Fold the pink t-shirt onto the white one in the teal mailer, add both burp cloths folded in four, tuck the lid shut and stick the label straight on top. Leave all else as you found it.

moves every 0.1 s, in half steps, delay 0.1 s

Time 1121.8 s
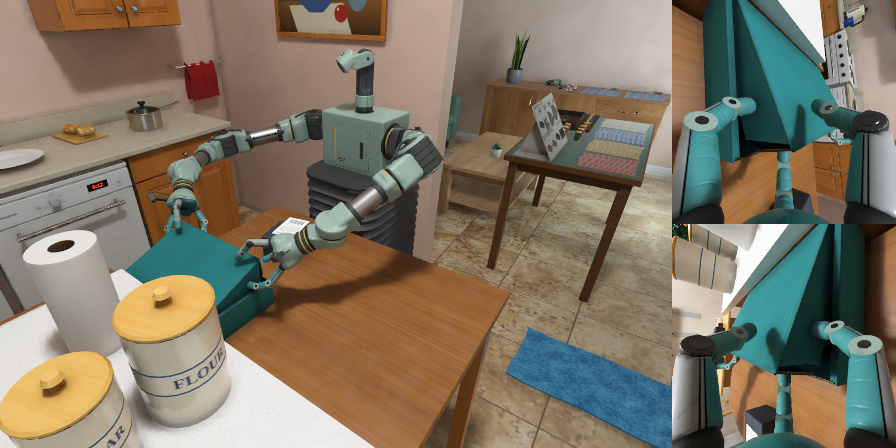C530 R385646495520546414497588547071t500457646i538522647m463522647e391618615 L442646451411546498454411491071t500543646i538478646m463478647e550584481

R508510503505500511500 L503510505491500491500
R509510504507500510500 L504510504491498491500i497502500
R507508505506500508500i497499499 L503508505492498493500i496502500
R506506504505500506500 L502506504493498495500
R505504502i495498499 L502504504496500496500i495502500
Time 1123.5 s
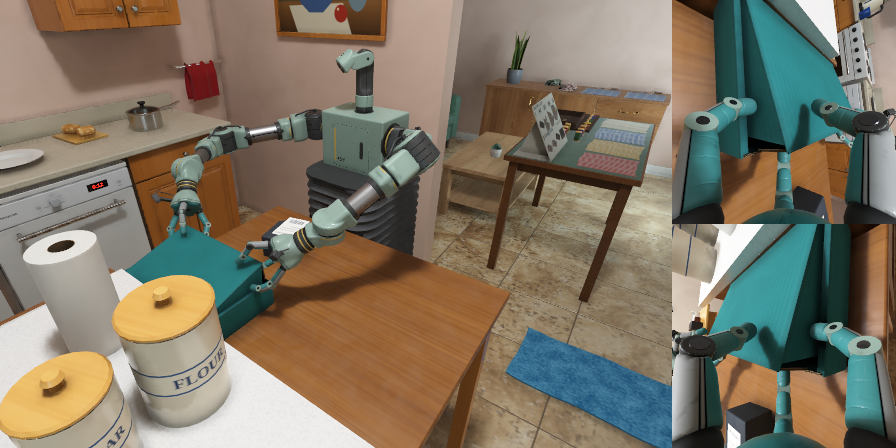C530 R386650498516556419487583555069t500457646i536521646m463521647e390613615 L443649452415552495448415497070t500543646i537478646m463478646e548581482

R497502521515496508500i498500500 L507496501
R496500520513498507500i503501500 L510496502499500503500m505501500
R498500519i504501501 L514494502
R499502516 L520496504i497501499
R500502513 L521496503
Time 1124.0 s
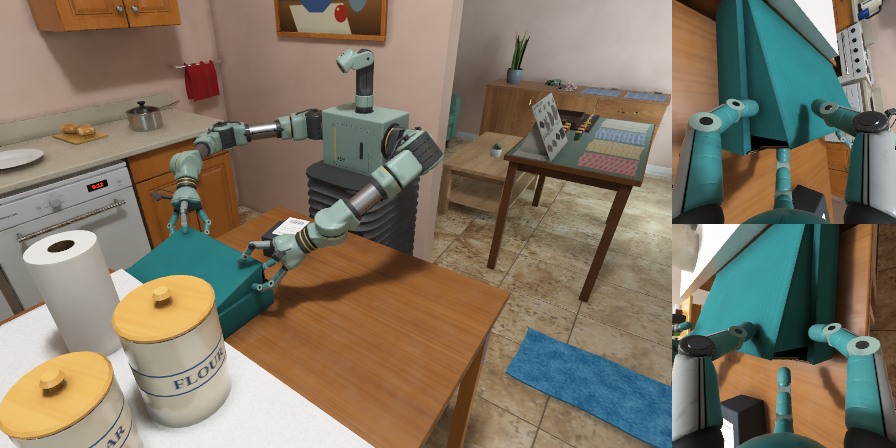C530 R385651501515564425483577562070t500455647i535521646m463522647e390610616 L444649452414552495449414497067t500543646i534479647m465478646e550582481

R501504511t500503500 L523496502499500503500i503499500m500501500
R503504510t500504500 L521494503i505499500m497500500
R504508509t500506500 L523494502m496500500
R504512509t500507499 L521492503499500503500
R504516509 L521490501500500504500
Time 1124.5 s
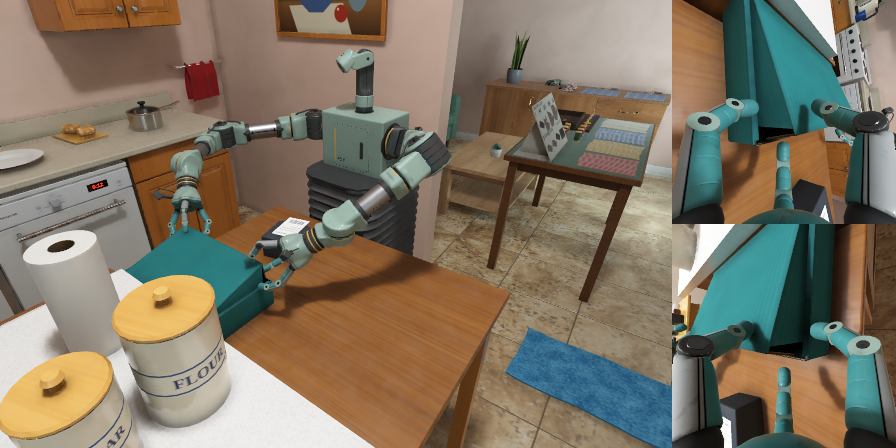C530 R385651503515564425482577562072t500453647i537521647m463522647e390610617 L448648452414550495450414497067t500543646i536479646m465479646e555582480

R504518507t500507499 L519490502
R503518505 L519490502500500504500m499500500
R503520505 L517490503
R503520505t500506499 L519488502500500504500
R503520505 L517486503500500504500
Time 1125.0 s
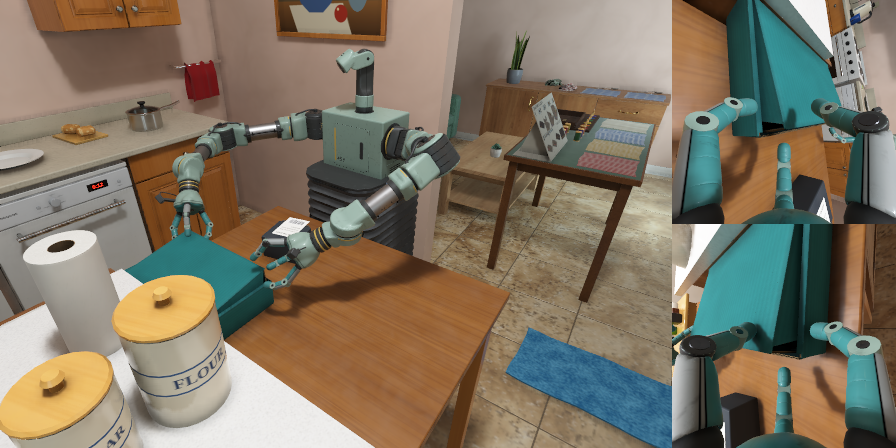C530 R386655504515564425482576562070t500457647i537521647m463522647e390612618 L452647452413548494452412497069t500543646i537479646m463479646e560583480

R503520505 L517484503500500504500
R503518505 L515484504500500504500e523514497
R502518504 L515482504498500505500e519512497
R502516504 L515484504499500507500
R504514503t500503500 L513482504
